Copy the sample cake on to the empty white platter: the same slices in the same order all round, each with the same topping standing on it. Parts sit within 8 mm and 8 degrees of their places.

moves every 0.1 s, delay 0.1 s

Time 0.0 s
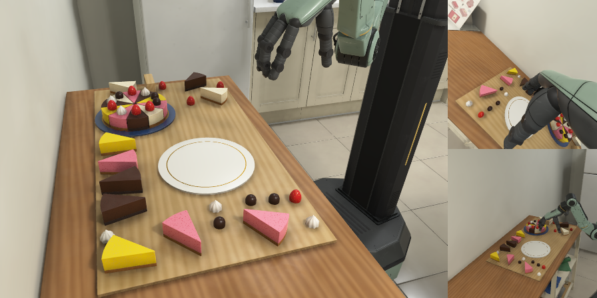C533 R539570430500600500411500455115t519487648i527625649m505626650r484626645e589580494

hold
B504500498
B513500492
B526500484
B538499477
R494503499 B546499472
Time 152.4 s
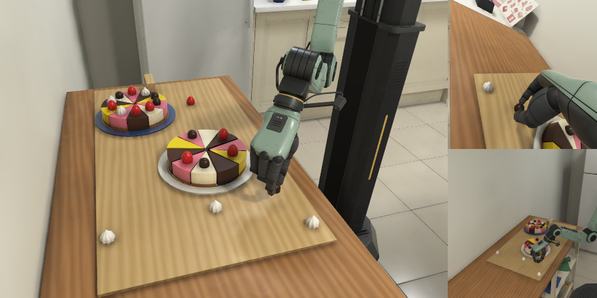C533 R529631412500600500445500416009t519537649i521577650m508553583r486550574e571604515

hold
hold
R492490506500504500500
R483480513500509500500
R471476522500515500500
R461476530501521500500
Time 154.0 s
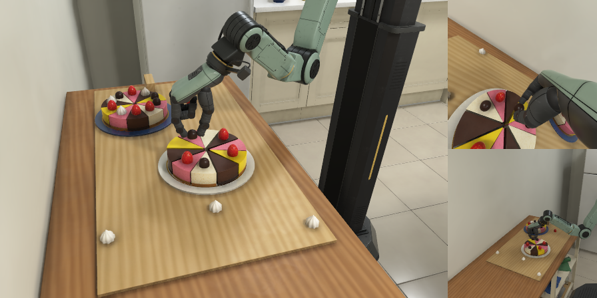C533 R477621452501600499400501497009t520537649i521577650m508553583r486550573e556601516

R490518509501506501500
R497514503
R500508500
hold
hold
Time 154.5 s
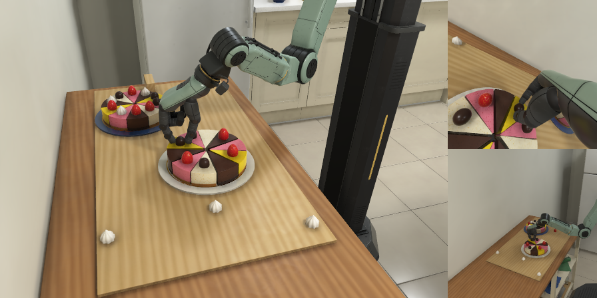C533 R473628455500600500400500505009t520537649i521577650m508553583r486550573e556602518

Rt500504499i500496499
R500501500t500501500i500499500
Rt500499500i500501500
hold
R500499500t500499500i500501500
R500496501t500499500i500501500
R500487501t500497500i499503500
R500478504t500493500i499506500m500500502r500500502
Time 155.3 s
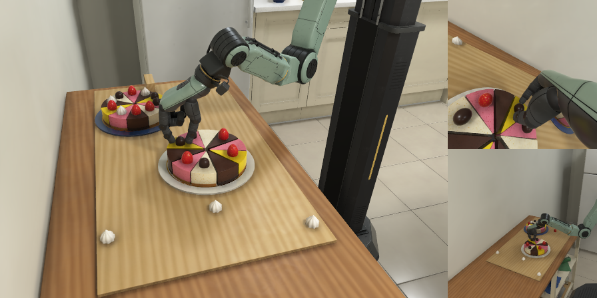C533 R473627455500600500400500505012t520535649i521579651m508553583r486550573e556602517

R500476516500498500500t500491499i499509499m500499504r500499504
R500480530500497500500i499506499m500499504r500499505
R500487546500496500500i500502500m500499504r500499504
R501495556500495500500m500500503r500500503
R501501562500494499500i500499500
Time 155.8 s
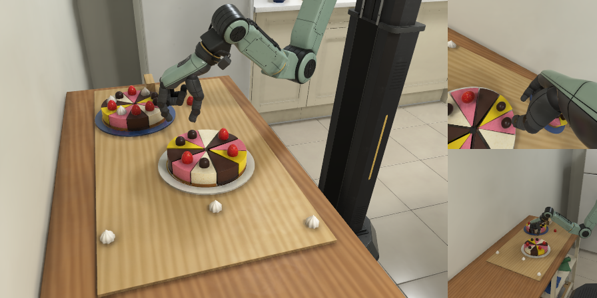C533 R473617471499600500400499500024t520526648i520587650m508551588r486548578e558605527

R501504563500494499500m499501501
R500506563501495500500
R500508562501495500500m500501501
R501511561501494500500
R501513560500495500500
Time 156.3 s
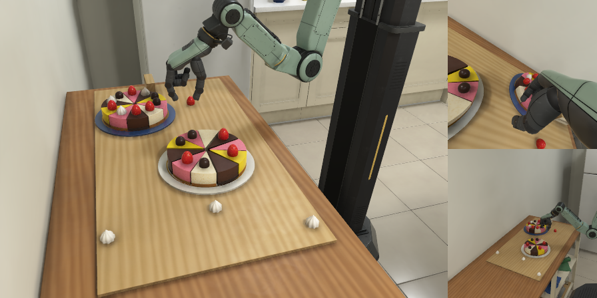C533 R474620506500600500401500489024t520526648i520586650m508552589r486549579e569611545

R501515557500495500500
R501516554501495500500
R500518543501497500500
R500518530501498500500
R500512516
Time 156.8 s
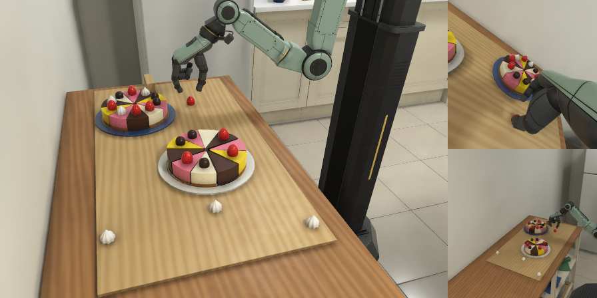C533 R474629534500600499402500480025t520526648i520586650m508553590r486549579e578612551

hold
hold
hold
R501510500
R501519500t500504500i500496500
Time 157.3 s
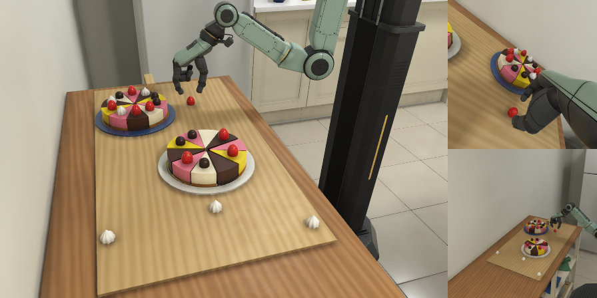C533 R474631536500600500402500479025t520526648i520586650m508553590r486549579e580612551

R500519500
R500514500i500496500
R500509500t499503500i500496500
R500506500t499503500i500496500
Rt500503500i501496500
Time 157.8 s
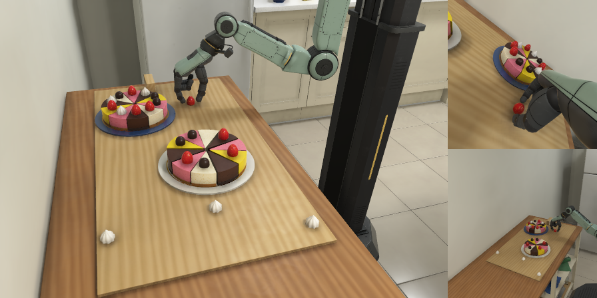C533 R474639536500600500402500479018t520530648i520581650m508553590r486549579e583612551

Rt500504500i500496500
Rt500504500i500496500
Ri500496500
Rt500501500i500498500
Rt500502499i500497499m500500497r500500498
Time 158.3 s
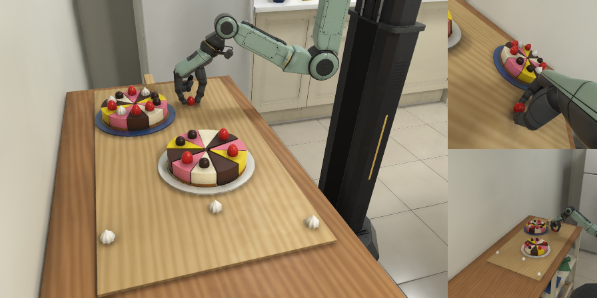C533 R474639536500600500402500479012t519534649i520577650m508553590r486549579e583612551

Rt501505499i501495499m500499496r500500496
hold
Rm500500496r500500497
Rt500504499r500501497
R500497500m500500497
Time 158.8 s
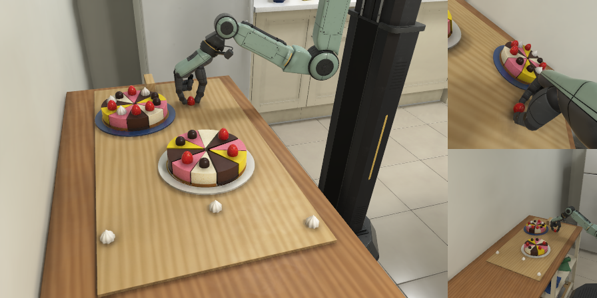C533 R474639536500600500402500479011t520534649i521576650m508553584r486549575e583612551

R500493500
R500487500
R500484500
R500484500
R500486500
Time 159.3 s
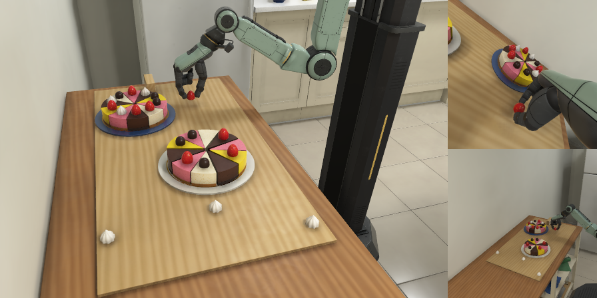C533 R474633536500600500402500479011t519534648i521576650m508552583r486550573e580612551

R500491500
R500497500
hold
hold
R503491488500495500500
R506483473500488500500
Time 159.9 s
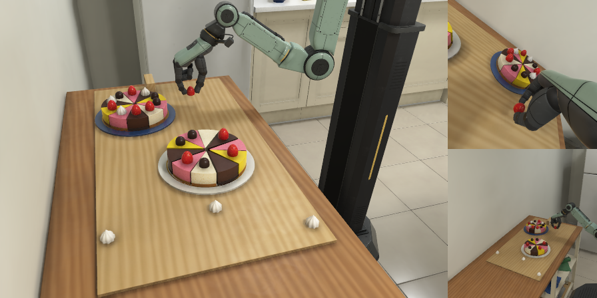C533 R474630536500600500402500479011t519534648i521576650m508552583r486550573e578612551

R510481456500481500500
R513484443500476500500
R515487437500473500500
R515490435499472499500
R515494434499472499500
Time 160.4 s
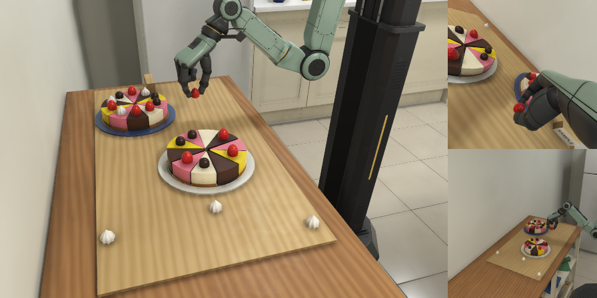C533 R481621508499600501419500441011t519534648i521576650m508552583r486550573e571611547

R515497434499471499500
R515500435499471499500t502504500
R514503438499473500500
R512509450498479500500
R509514464498485499500
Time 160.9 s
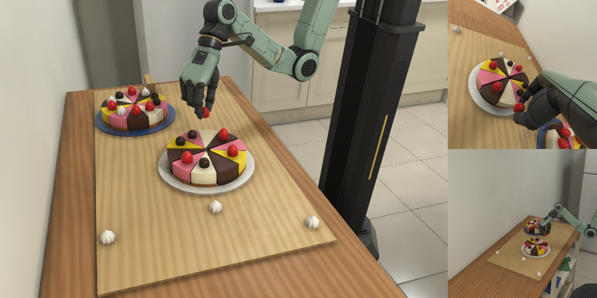C533 R489621473499600502459501409011t520534649i521576650m508552583r486550573e561608537

R504515482498492499500
R501514495
R500509500499500500500
hold
hold
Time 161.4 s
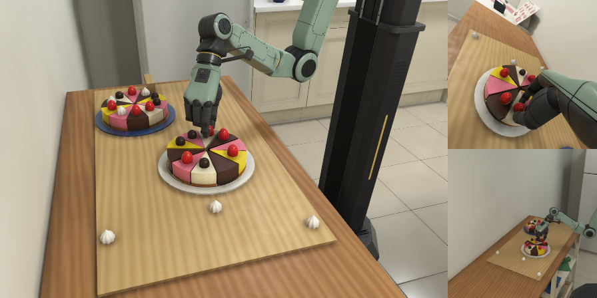C533 R491628466500600500469500405011t521534649i521576650m508552583r486550573e561608536

R500501501t500503499i500497499
R500502501t500501500i500499500
Rt500499500i500501500
hold
R500499500t500499500i500501500
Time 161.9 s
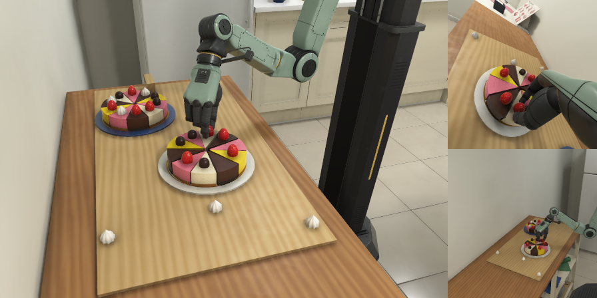C533 R491628466500600500469500405012t521533649i521577650m508552583r486550573e561608536

R500495500t500499500i500501500
R500484500t500496500i499503500
R500476500t500494500i499507500m500500502r500499502
R500482500i499507500m500500503r500499504
Rt499497500r500499505
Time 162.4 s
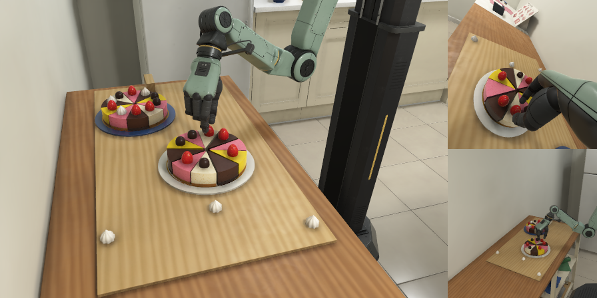C533 R491621466500600500469500405019t520529649i520582650m508552584r486549574e558607535

Rm500500503r500500504
Rm499500503
hold
Rt500496501i499506501r500500501
Rt500484502i499519502
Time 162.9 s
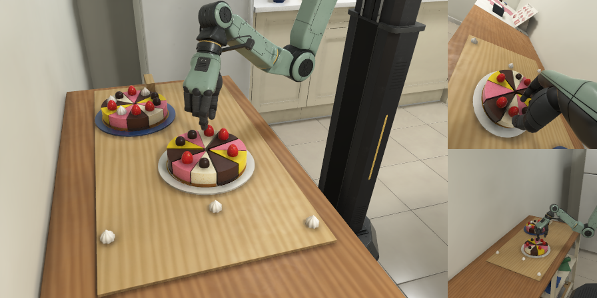C533 R491620466500600500469500405024t519526649i520587651m508552588r486549579e558607535

Rt500472501i499529500m500501501
Rt500469499i500529498
Rt500475496i501522496m500500501
hold
hold
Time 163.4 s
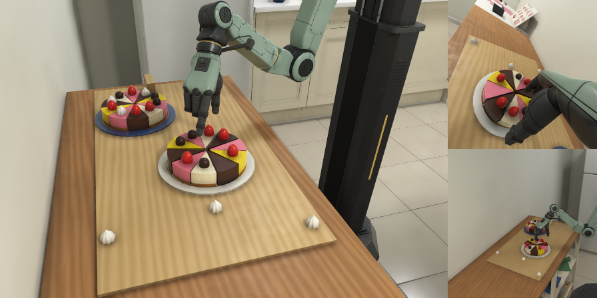C533 R491620466500600500469500405079t519490648i520624649m508552589r486549580e558607535

hold
Rt500499500
hold
R502498496t500508502i500497501
R509493487500500501500t500512501i499494501
R518491476501500502500t500514501i499491501
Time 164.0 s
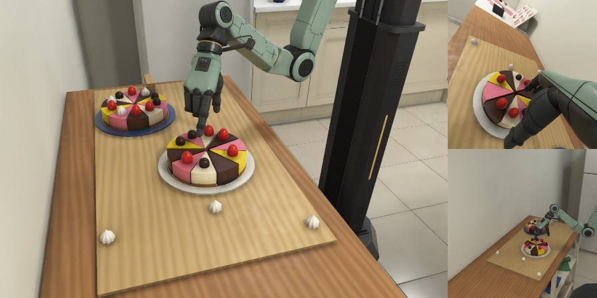C533 R492619464500600500469500405074t519494649i520622649m508552589r486549580e558607534

R528494464501500503500t500511500i500490501
R535499455501500503500t500510500i500490500
R538503452501499503500t500509499i500490500
R539505451500499503500t500510495i500490500
R538507451500500503500t501511487i500490494
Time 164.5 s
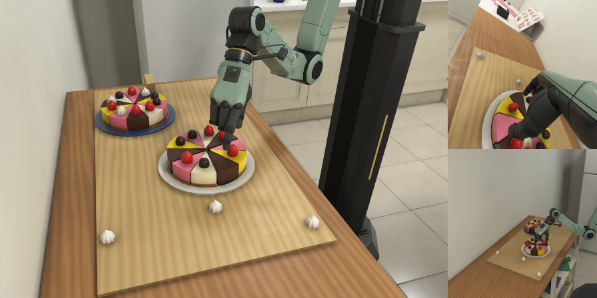C533 R511619440494600503469501405049t519511648i519606650m508552589r486549580e564607525

R538509451500500503500t502511483i501489489
R538511451500500503500t501506488i502490484
R538512451500500504500t501505491i502491486
R538513451500500504500t501505496i502493493
R537516452500500503500t501507496i499500503m500500499r500500499
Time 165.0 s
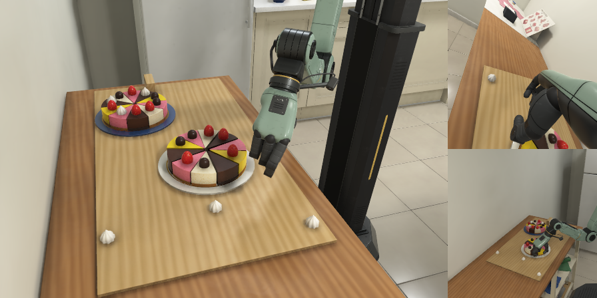C533 R532625413488599505469501405028t522523630i522589632m508552589r486549580e571604513

R535518454500500503500t500499500i499503502m500500501r500499500
R531519460t500501500i500498497
R523519471499499502500i501498495m500500501r500500501
R513515482i501497497
R505508493t500500499i500499499
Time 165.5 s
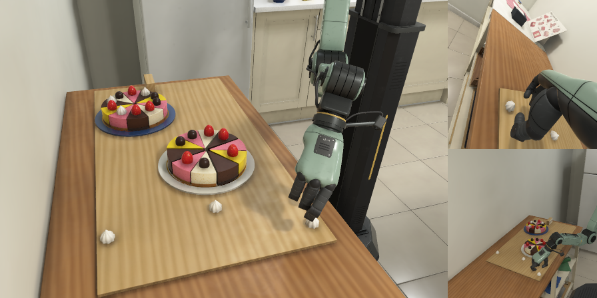C533 R546635394483598506469501405025t522526629i522588631m508552590r486548580e576599502

Rt500501499i500497499m500500498r500500498
Rt500499500i500499500m500500499r500500499
R499500500t500501500i500499500
R499503500t500500501m500500501r500500501
R500512500t500504500i500496500
